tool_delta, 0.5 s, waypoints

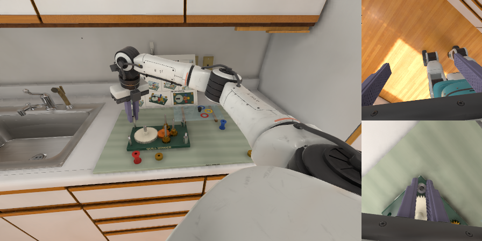R -207 357 532, -17 97 17, 73 1 69, 16. L -315 202 -83, 0 100 0, 62 0 78, 128. Base. Head -51 35. Camera 445, 0 57 82, 100 0 0

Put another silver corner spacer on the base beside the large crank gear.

R498501509500502500484
